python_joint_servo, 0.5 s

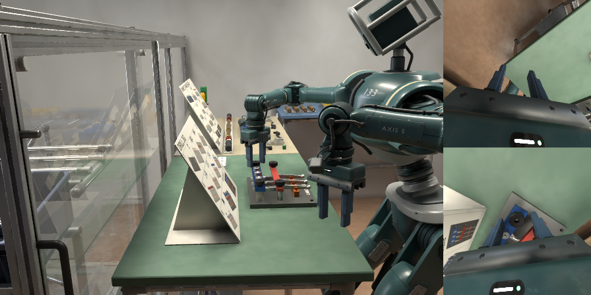R joints 86 52 -87 112 -92 91 104, 425 -214 83, 0 0 -100, -70 -71 0, 56. L joints 76 97 -68 128 96 -95 -110, 298 403 134, 0 0 -100, 63 -78 0, 46. Torso joints 377. Base. Camera 505 1224 493, 3 -97 -24, -100 -2 -4
right.servo_j([1.498, 0.912, -1.517, 1.950, -1.612, 1.585, 1.814])
right.gripper.move(0.056)
left.servo_j([1.321, 1.699, -1.190, 2.227, 1.678, -1.656, -1.922])
left.gripper.move(0.046)
torso.move(0.377)
base.move(0.000, 0.000, 0.000)

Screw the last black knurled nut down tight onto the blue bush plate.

right.servo_j([1.598, 0.982, -1.436, 1.993, -1.492, 1.708, 1.880])
left.servo_j([1.321, 1.700, -1.189, 2.229, 1.678, -1.657, -1.922])
